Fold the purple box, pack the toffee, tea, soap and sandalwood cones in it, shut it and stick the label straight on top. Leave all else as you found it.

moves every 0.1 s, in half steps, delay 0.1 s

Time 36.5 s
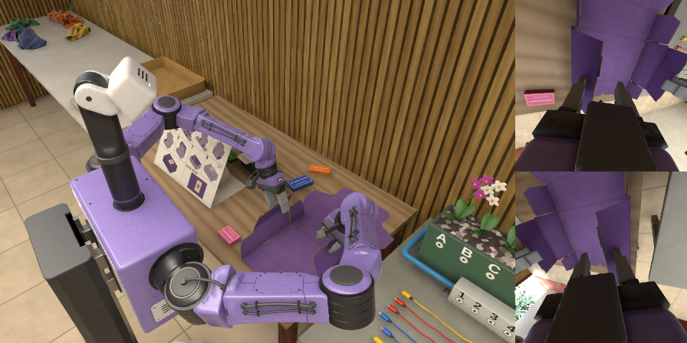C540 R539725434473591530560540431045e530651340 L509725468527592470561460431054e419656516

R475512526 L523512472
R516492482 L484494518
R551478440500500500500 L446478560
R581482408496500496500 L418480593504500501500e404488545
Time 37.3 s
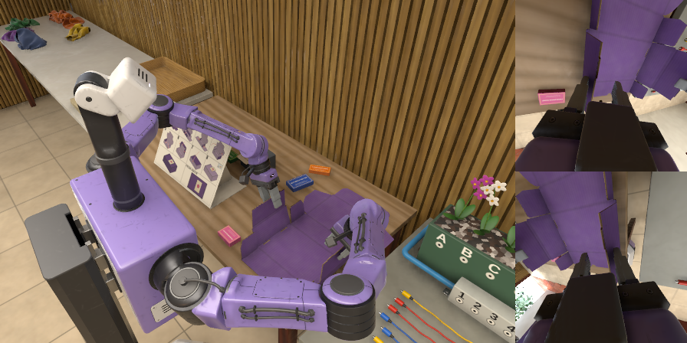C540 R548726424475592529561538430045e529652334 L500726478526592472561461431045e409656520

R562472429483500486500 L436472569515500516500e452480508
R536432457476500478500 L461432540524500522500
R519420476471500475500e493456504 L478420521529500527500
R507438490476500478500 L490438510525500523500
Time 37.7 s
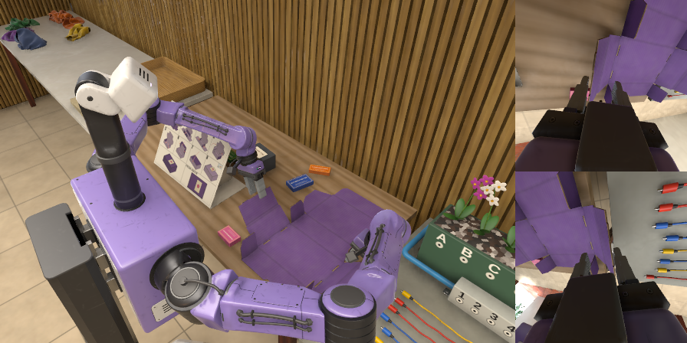C540 R560725411482596521563528428045e528651329 L489725491519596479564472428045e399654523

R504466496485500487500
hold
hold
hold
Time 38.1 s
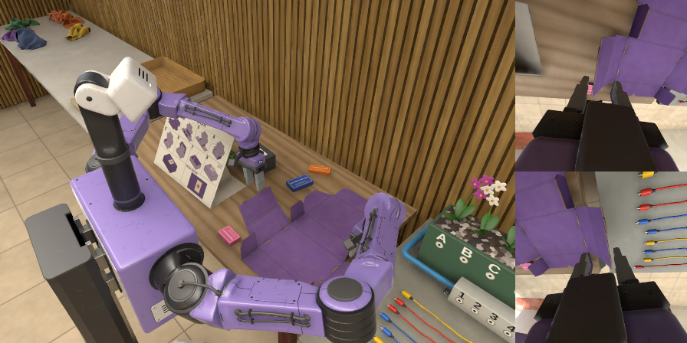C540 R561718409491599511565515425045e527647330 L488718492509599489566486426045e403647521

R500498500
R488500514499488499500 L496500482503518500500
R468502536499466496500 L491504453507546499500
R442504564500440494500 L482508420511580500500e527504493
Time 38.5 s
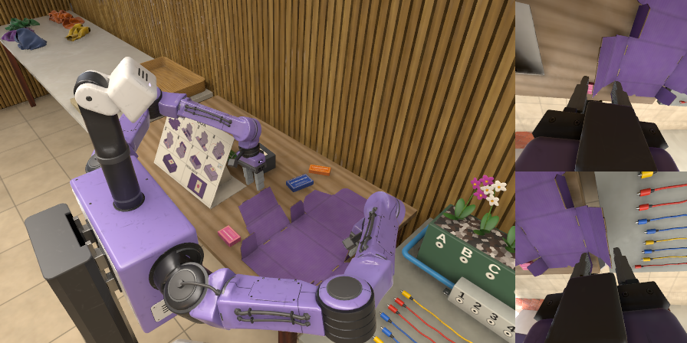C540 R560717410491599510567514427045e527646332 L487718491509599490563487423045e404647520

R423506588500418492500 L474510392516608499500e538508491
R409508601500404492500 L470512376518624499500e553512485
R403508610499396490500 L470512368518632499500e560506481
R400508613499394490500 L470520371520636500540e574512473
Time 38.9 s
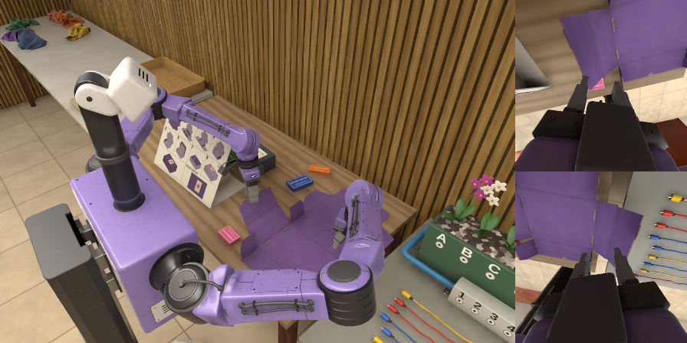C540 R550718422491599506590510457045e529646340 L484719477505600494519493402045e409648519

R400508613500394489500 L473530374520636500540e578516469
R402512611502394490540 L482554401517622500535e573536472
R404522611502394490540 L494584439513596499500e556558480
R419548595500404492540 L503588475507564499500e533564491
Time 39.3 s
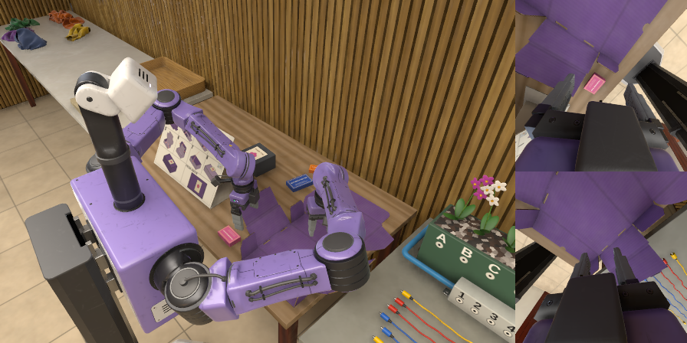C540 R534720440495600501599505515053e530647357 L480724457504600502447504415094e421650515

R444588565500424494510 L504564493504534499500
R468614536501446496500e498570547
R487622512501464496500e499572528
R497618500503476497500e500568517 L501514499
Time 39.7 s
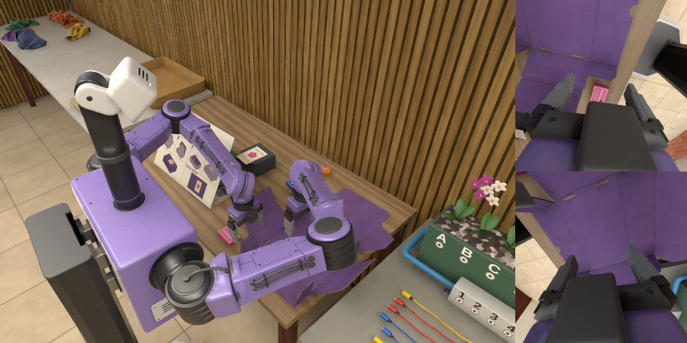C540 R523733453499600499580502560093e528657373 L480735454505600505425507434094e425658513

R500614497e497564514 L500536500e501510501
R501606499e496558513 L501556504e506532500
R503592500e493550515 L504564507e507542499
R503576497e494542511 L506560506
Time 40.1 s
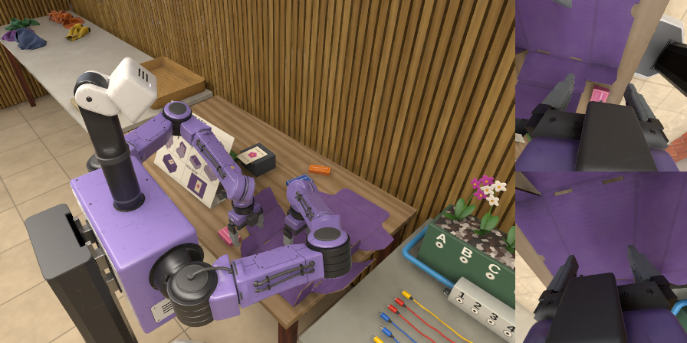C540 R523749453500600500575501567093e528664375 L481739454505600505425507434094e426660513

R500556497e494532511 L507546504
R500540497e496524507 L506530503
R501528499 L503516503
R501520499 L503508503
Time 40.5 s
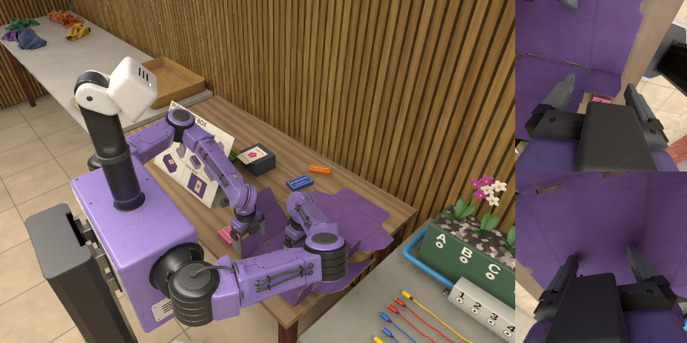C540 R523760453500600500575500566093e527671376 L482748455505600505426507434094e427666512

L504504504
L508504509
L513502510
L514496512
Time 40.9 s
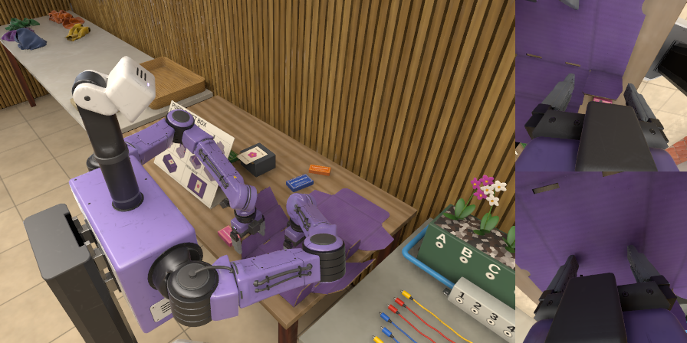C540 R523760453500600500575500566093e527671377 L482748455505600505426507434094e427667512

L515484513
L521472516
L529464525
L539462532500500500500
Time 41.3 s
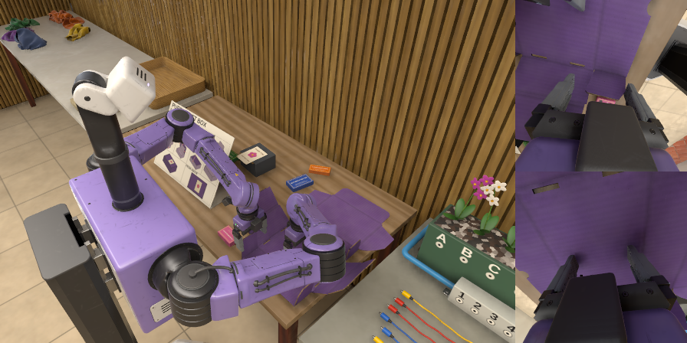C540 R523761453500600500575500566093e527671377 L484747457505600505426507434094e427665512

L549464542e499486501
L556470546e503494500
R500514500 L561480552e506500497
L561490549e509502495
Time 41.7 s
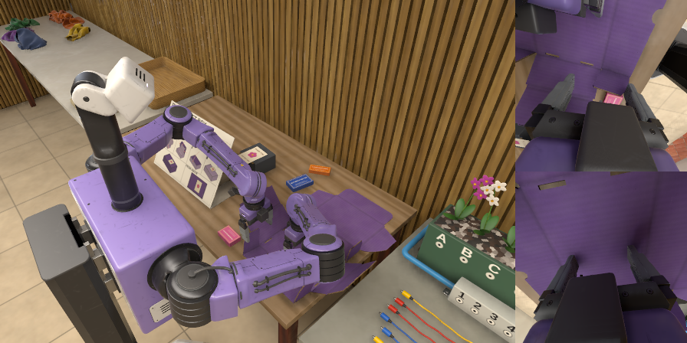C540 R523760453500600500575500566093e527671377 L490740462504600504425506434094e427663512

L557496548e511506492
L554506548e511512492
L553514546
R500506500 L546520539
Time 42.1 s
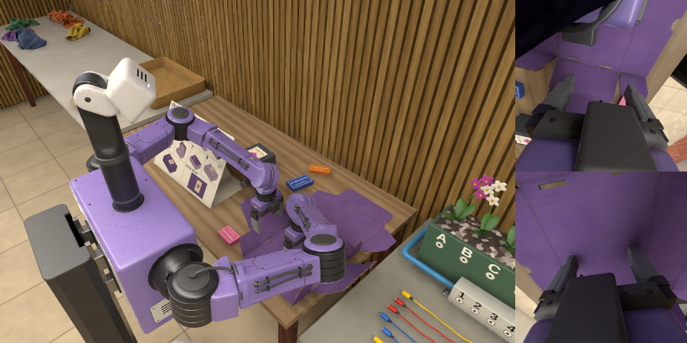C540 R523761453500600500575500566093e527671377 L499739470505600505425507434094e428664511

R500492500 L539522529
R500462500 L528516520
R500416500e510456482 L515510510
R499376499e512436478 Le501508499
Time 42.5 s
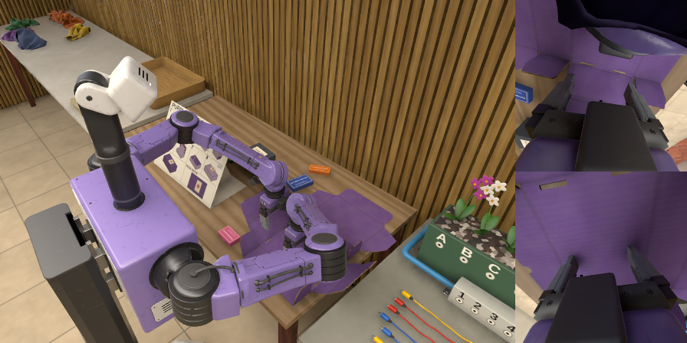C540 R523760453500600500575500566093e527670376 L506743475505600505425506434094e431666509

R497356497e509428475
R482370484e508428468
R458402462e508438459
R437448444e508458456
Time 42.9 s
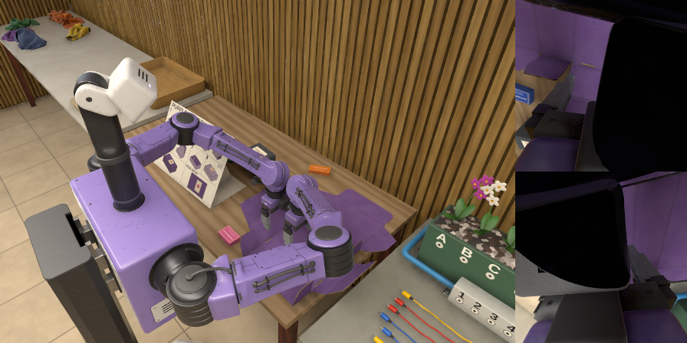C540 R523739452500600501575499566093e529659372 L506743475505600505425507434094e431667509

R431492436e508480459
R440536444e506506475
R457572461e504528490
R481596483e501546510
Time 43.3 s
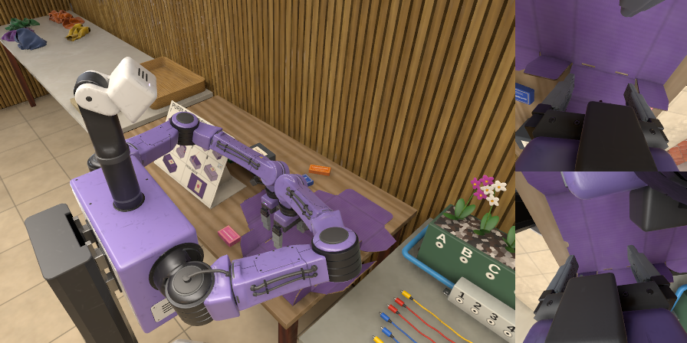C540 R513735444500600501575499566093e530654365 L506743475505600505425507434094e431667509

R503608503e500558523
R519600517e494560528 Le499498501
R526586522e492558530
R526564522
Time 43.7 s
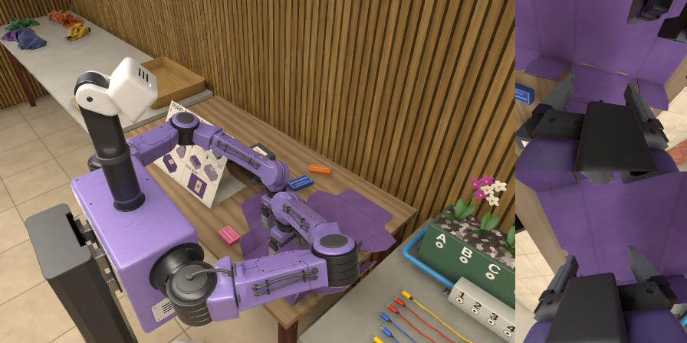C540 R512752443500600500575501566093e530665369 L507743475505600505426507434094e431667509

R518546516
R511532509
R504528504
R501520501 L503486500
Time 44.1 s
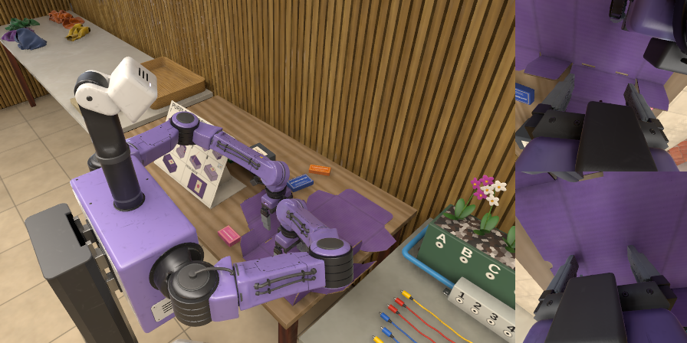C540 R515759445500600500575500566093e529668371 L507743475505600505425507434094e431667509

L507462504
L525452523497500503500
L550458549491500508500e524490482
R500512500 L572472569490500513500e542508465
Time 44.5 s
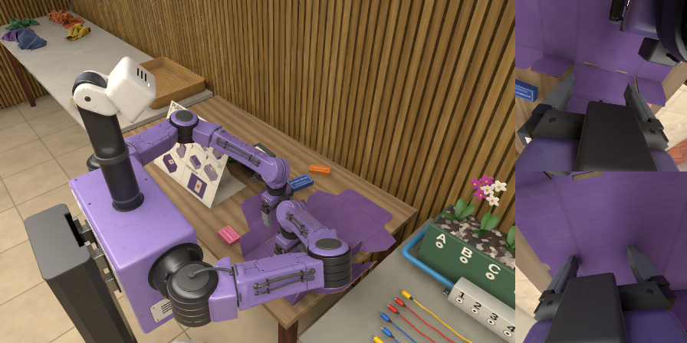C540 R515761446500600500575500566093e529669371 L508738477504600504425506434094e432664508

L585486579488500514500e558522447
L581494575490500513500
L565498562490500510500
L544500543493500507500
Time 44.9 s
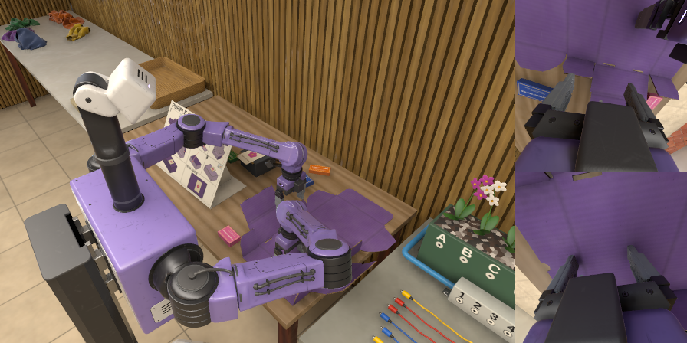C540 R515761446500600500575500566093e529669371 L519735487497600499425497433094e439666502

hold
L512502513
L506502506
hold
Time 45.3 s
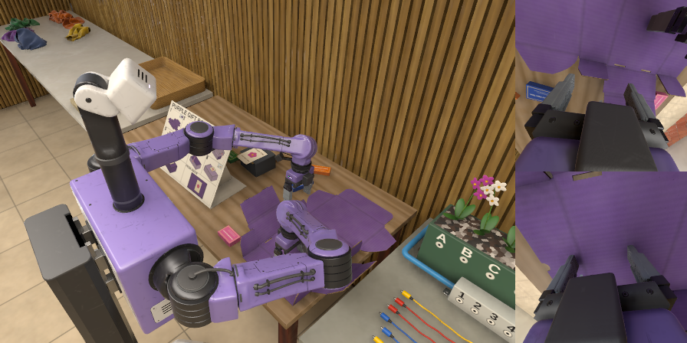C540 R515761446500600500575500566093e529669371 L525735493494600495426493434094e445668495

hold
L476500481500500497500
L446500458499502496500
L411498433499502493500e416480586
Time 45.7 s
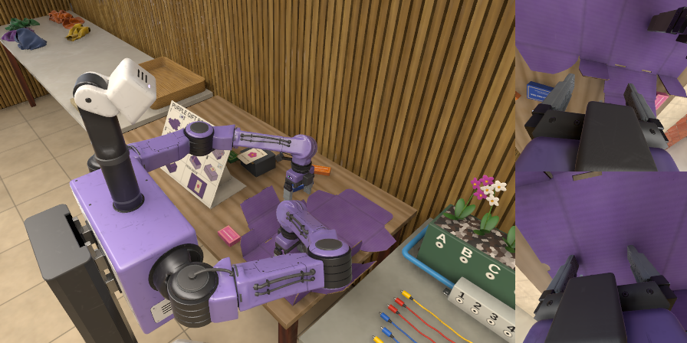C540 R515761446500600500575500566093e529669371 L525735492495600496426493434094e444668496

L388496419497502491500e409482584
L377496410497502491500e408484575
L373496406497504491500e411482563
L369498407495504491500e417486552
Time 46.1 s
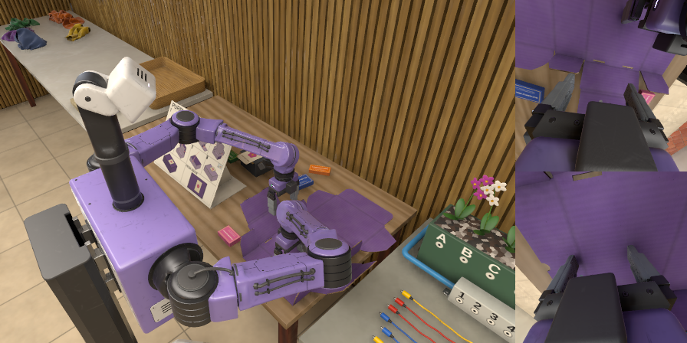C540 R515761446500600500575500566093e529669371 L509734481500600496425497434094e431665509

L366500410493504490500e417492546
L362504422489502488500e404502542
L357510435485500487500e390512542
L355524450480500485500e371526538
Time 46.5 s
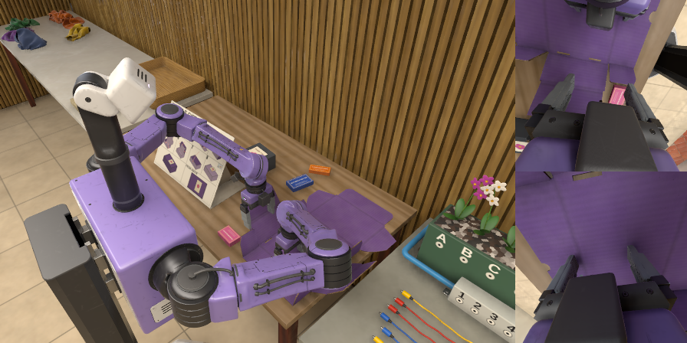C540 R515761446500600500575500566093e529669371 L488734466507600493423501436094e417663518

L364540459479500487500e366534531
L399564470483502488500e395546518
L447578473487500493500
L498564460
